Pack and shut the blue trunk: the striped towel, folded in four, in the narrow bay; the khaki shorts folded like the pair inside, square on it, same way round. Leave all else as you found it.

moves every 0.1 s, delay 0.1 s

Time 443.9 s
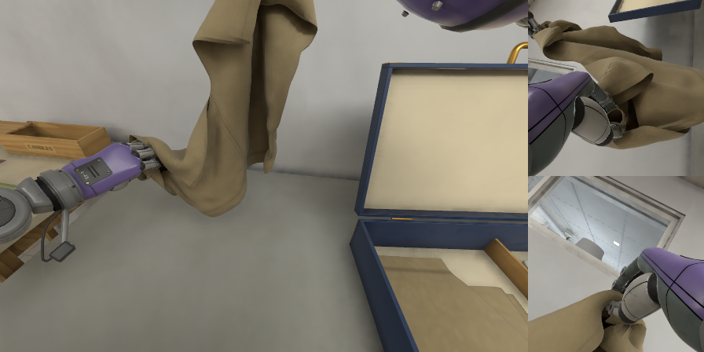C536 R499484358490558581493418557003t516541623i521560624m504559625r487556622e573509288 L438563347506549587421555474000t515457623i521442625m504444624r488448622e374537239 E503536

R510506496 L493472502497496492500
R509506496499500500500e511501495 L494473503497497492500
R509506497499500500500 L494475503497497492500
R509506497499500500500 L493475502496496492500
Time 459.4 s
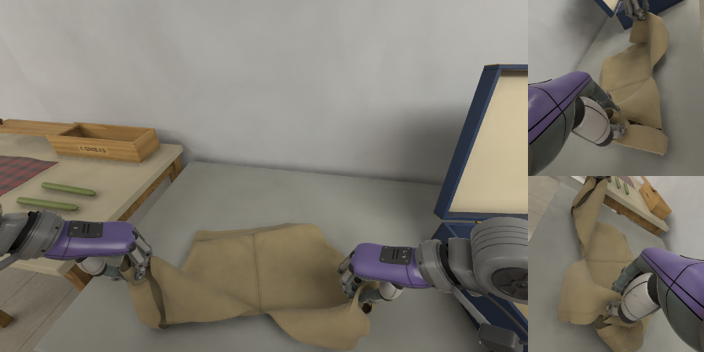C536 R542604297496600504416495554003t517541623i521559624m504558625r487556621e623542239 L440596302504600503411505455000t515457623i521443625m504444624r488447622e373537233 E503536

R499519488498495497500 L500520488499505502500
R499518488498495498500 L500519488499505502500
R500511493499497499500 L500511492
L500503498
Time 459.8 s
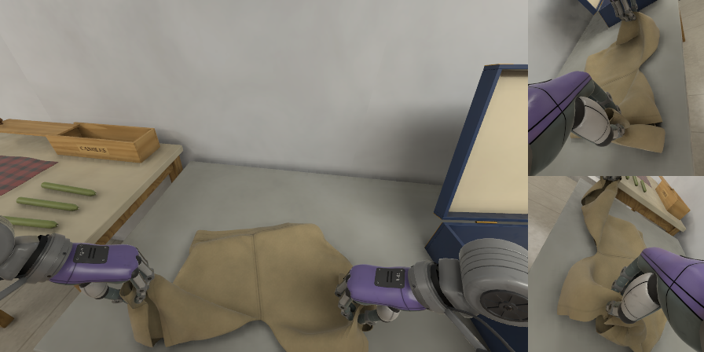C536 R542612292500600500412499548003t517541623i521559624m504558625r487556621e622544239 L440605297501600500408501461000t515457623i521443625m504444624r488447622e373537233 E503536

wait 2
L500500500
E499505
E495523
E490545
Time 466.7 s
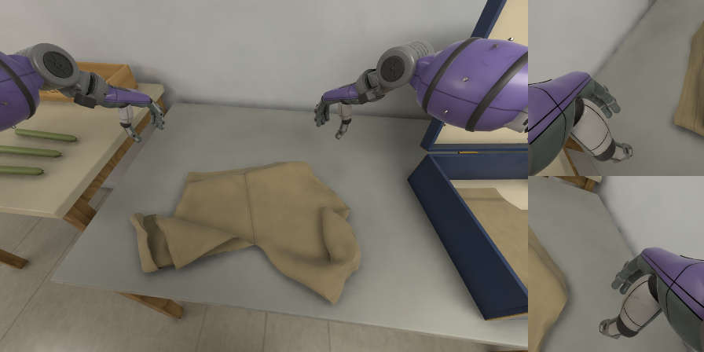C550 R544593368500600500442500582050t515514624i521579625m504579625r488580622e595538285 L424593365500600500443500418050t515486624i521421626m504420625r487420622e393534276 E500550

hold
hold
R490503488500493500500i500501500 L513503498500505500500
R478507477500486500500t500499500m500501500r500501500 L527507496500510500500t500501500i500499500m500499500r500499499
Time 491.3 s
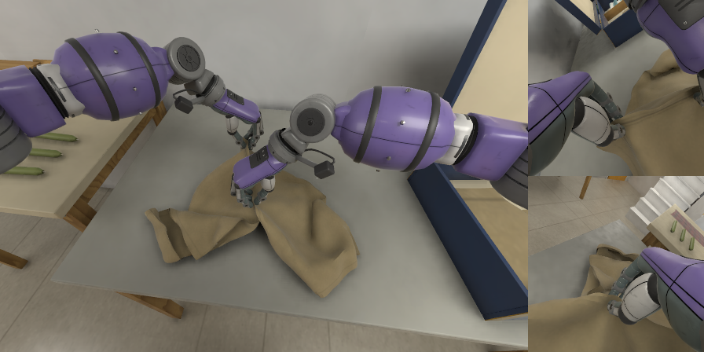C550 R495600316500600500401500486000t516543622i521557624m504557623r488555622e585545291 L489591352500600500401500486000t516458623i522443625m504444625r487449622e419536295 E500550

R503478498 L504484498
R503478499 L504482499
R503479499 L504484499e501489500
R504479499 L504484498
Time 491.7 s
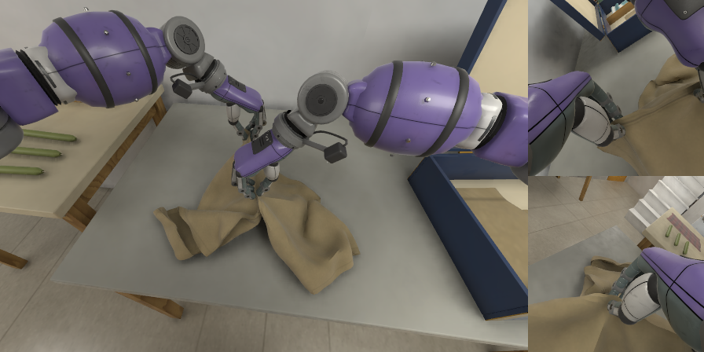C550 R497591315500600500401500486000t516543622i521557624m504557623r488555622e587540290 L490584351500600500401500486000t516458623i522443625m504444625r487449622e419532295 E500550

R504479499 L504483498
R503479498 L504484499
R503478498 L504483499
R504478498 L503483499
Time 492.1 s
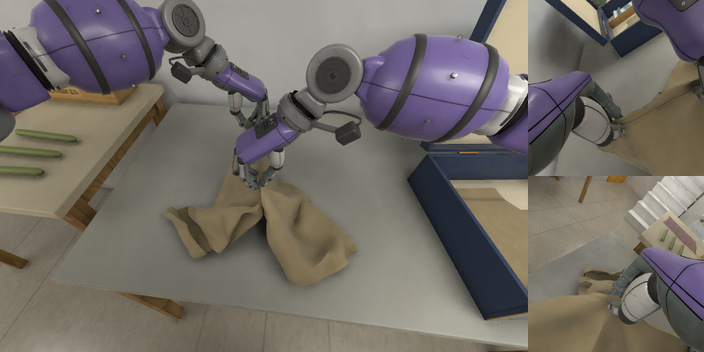C550 R498583314500600500401500486000t516543622i521557624m504557623r488555622e588538290 L492578351500600500401500486000t516458623i522443625m504444625r487449622e419529295 E500550

R503479498 L503484499
R503479498e503487499 L504483499
R504478498 L505481497
R505477497 L505479497e502488500
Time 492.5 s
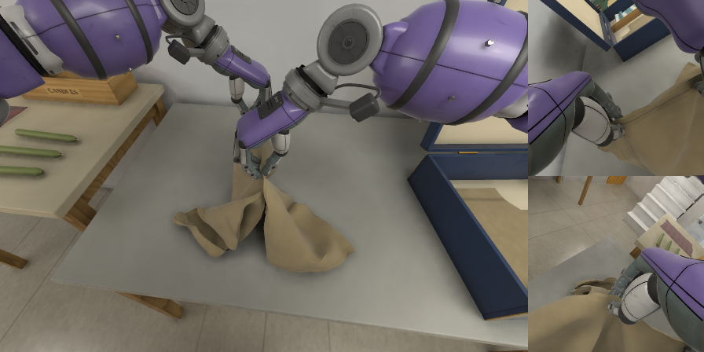C550 R499574314500600500401500486000t516543622i521557624m504557623r488555622e589533290 L493571350500600500401500486000t516458623i522443625m504444625r487449622e420526296 E500550

R505477496 L505479497e503486500
R505477496 L505479496
R504476497 L505478497
R504478497 L505479497
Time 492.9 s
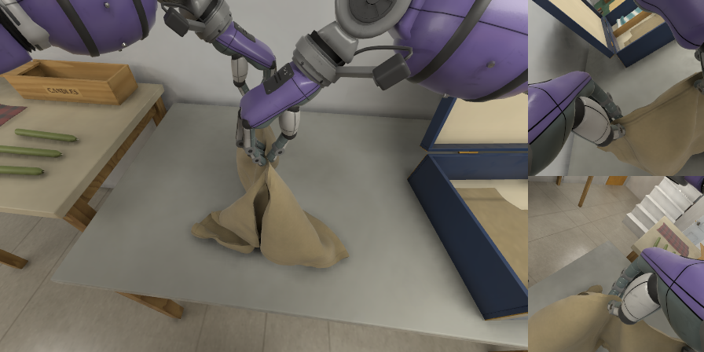C550 R502563312500600501401500486000t516543622i521557624m504557623r488555622e591528289 L496562349500600500401500486000t516458623i522443625m504444625r487449622e421521295 E500550

R505477497 L505478497
R505477497 L505478496
R505476497 L505479496
R505476496e502486497 L505479497
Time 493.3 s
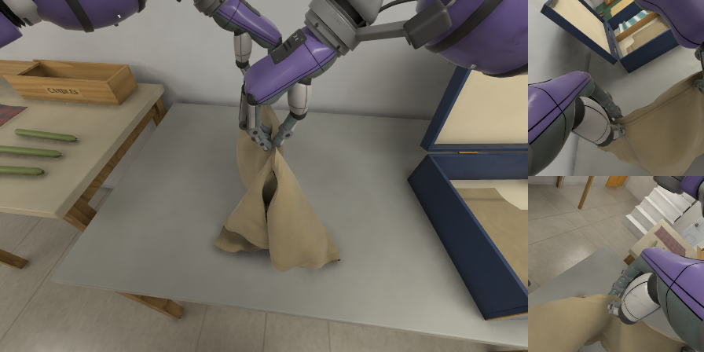C550 R504554311500600500401500486000t516543622i521557624m504557623r488555622e592524288 L498552348500600500401500486000t516458623i522443625m504444625r487449622e423517296 E500550

R504477496 L505479497e506485499
R504477496 L505479497
R505477497 L505478497
R504480498 L504481497
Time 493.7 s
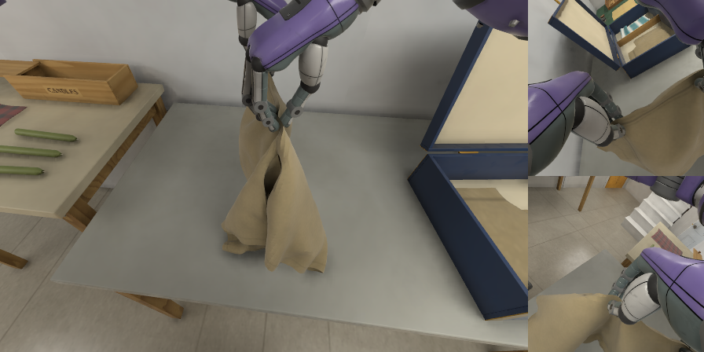C550 R506543309500600500401500486000t516543622i521557624m504557623r488555622e592518287 L500543346500600500401500486000t516458623i522443625m504444625r487449622e425511295 E500550

R502488498 L502489498
hold
hold
hold
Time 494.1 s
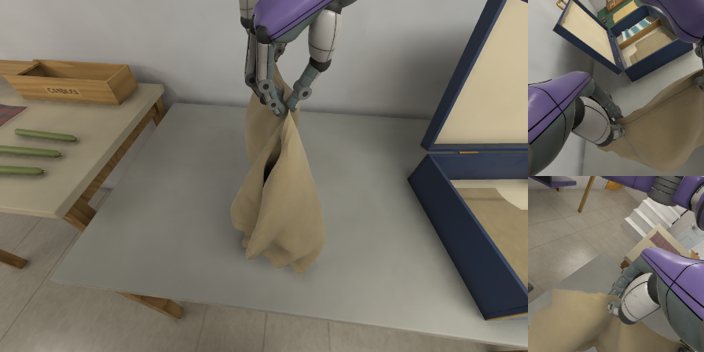C550 R507538308500600500401500486000t516543622i521557624m504557623r488555622e592516286 L501538345500600500401500486000t516458623i522443625m504444625r487449622e427509295 E500550

hold
hold
hold
hold
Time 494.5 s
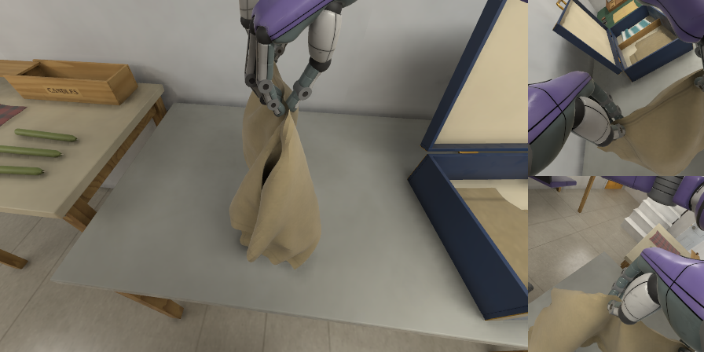C550 R507538308500600500401500486000t516543622i521557624m504557623r488555622e592516286 L501538345500600500401500486000t516458623i522443625m504444625r487449622e427509295 E500550

hold
hold
hold
hold
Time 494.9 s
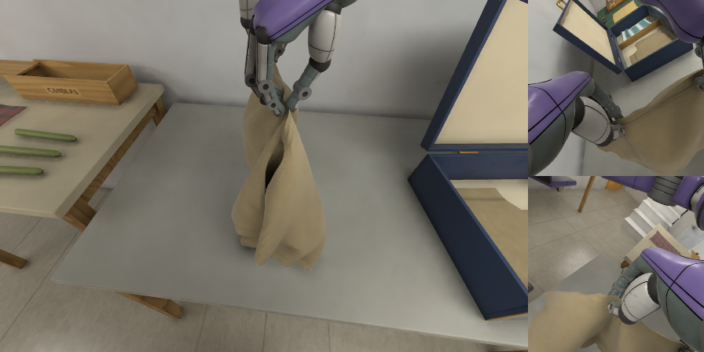C550 R507538308500600500401500486000t516543622i521557624m504557623r488555622e592516286 L501538345500600500401500486000t516458623i522443625m504444625r487449622e427509295 E500550

hold
hold
hold
hold
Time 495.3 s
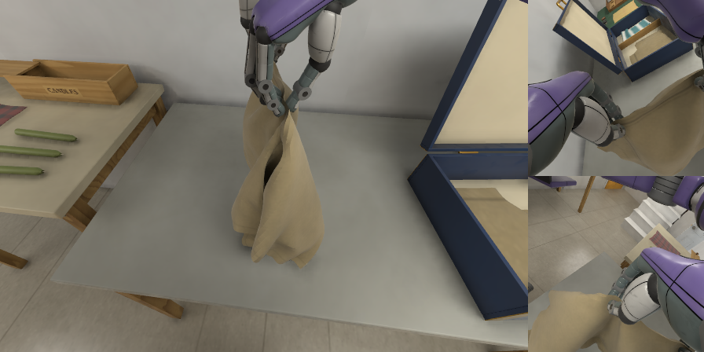C550 R507538308500600500401500486000t516543622i521557624m504557623r488555622e592516286 L501538345500600500401500486000t516458623i522443625m504444625r487449622e427509295 E500550

hold
hold
hold
hold
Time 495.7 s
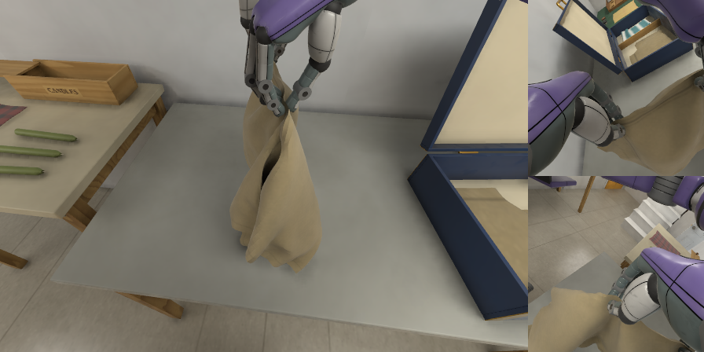C550 R507538308500600500401500486000t516543622i521557624m504557623r488555622e592516286 L501538345500600500401500486000t516458623i522443625m504444625r487449622e427509295 E500550

hold
hold
hold
hold
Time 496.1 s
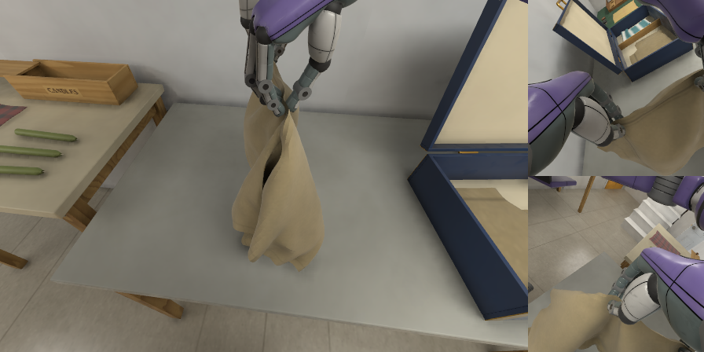C550 R507538308500600500401500486000t516543622i521557624m504557623r488555622e592516286 L501538345500600500401500486000t516458623i522443625m504444625r487449622e427509295 E500550

hold
hold
hold
hold
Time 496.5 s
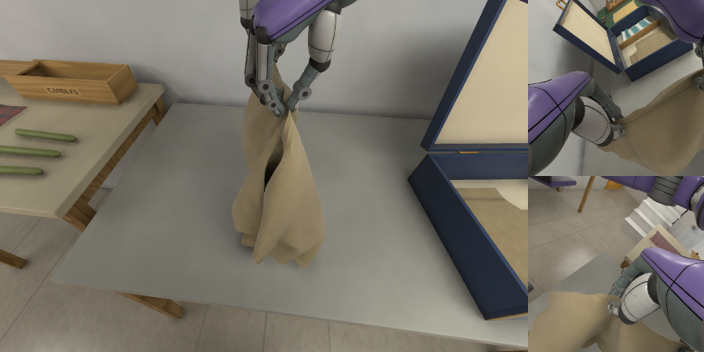C550 R507538308500600500401500486000t516543622i521557624m504557623r488555622e592516286 L501538345500600500401500486000t516458623i522443625m504444625r487449622e427509295 E500550

hold
hold
hold
hold
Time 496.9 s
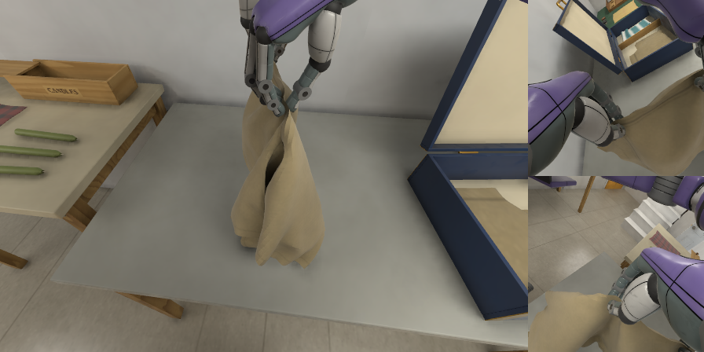C550 R507538308500600500401500486000t516543622i521557624m504557623r488555622e592516286 L501538345500600500401500486000t516458623i522443625m504444625r487449622e427509295 E500550

hold
hold
hold
hold
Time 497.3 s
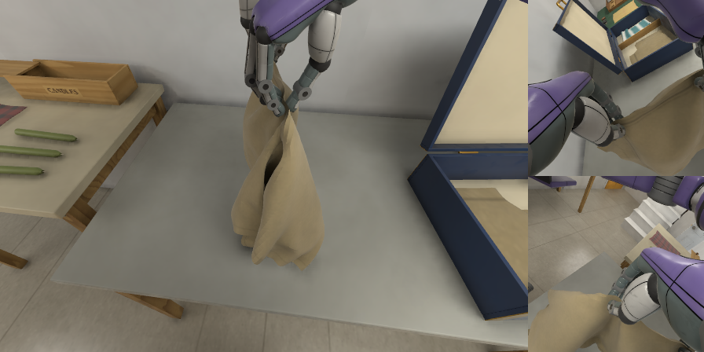C550 R507538308500600500401500486000t516543622i521557624m504557623r488555622e592516286 L501538345500600500401500486000t516458623i522443625m504444625r487449622e427509295 E500550

hold
hold
R508500500 L508501500
R516501500 L516502500
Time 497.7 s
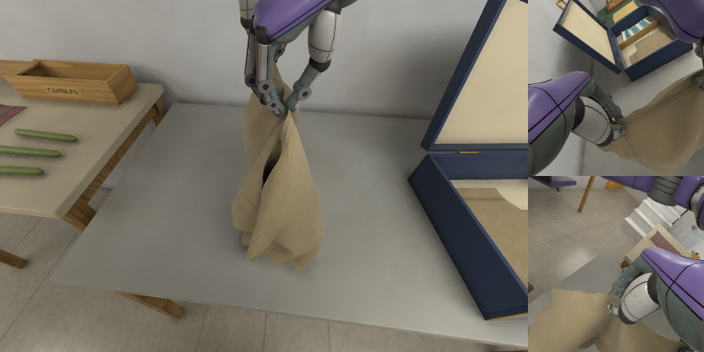C550 R507538308500600500401500486000t516543622i521557624m504557623r488555622e592516286 L501538345500600500401500486000t516458623i522443625m504444625r487449622e427509295 E500550

R519502500 L520502500
R519502500 L519501500
R518502500e512500489 L517502500
R518502500e513501489 L518502500
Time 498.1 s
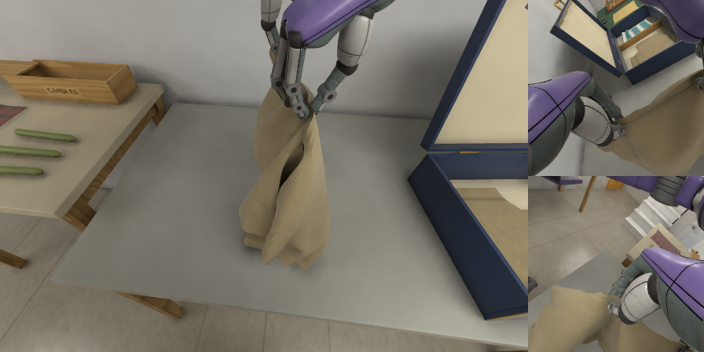C550 R516539308500600500401500486000t516543622i521557624m504557623r488555622e599518281 L510539345500600500401500486000t516458623i522443625m504444625r487449622e434509297 E500550

R518501500 L518502500
R518502500 L519502500
R518502500 L518502500e515497502
R516502500 L516503500
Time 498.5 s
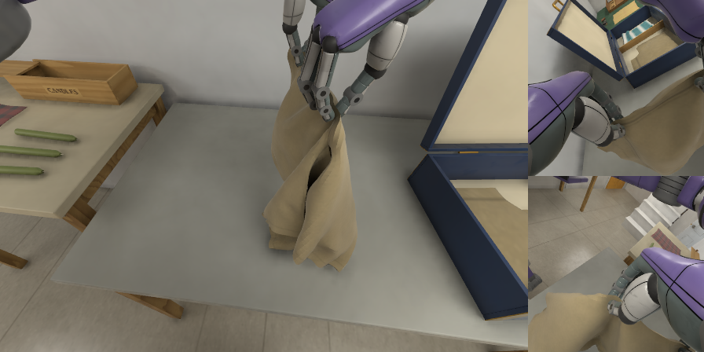C550 R523540308500600500401500486000t516543622i521557624m504557623r488555622e602520278 L517540345500600500401500486000t516458623i522443625m504444625r487449622e438509298 E500550

R506506500 L506507499
R494512500 L494512500
R488514500 L488513500
R487513500 L487514500
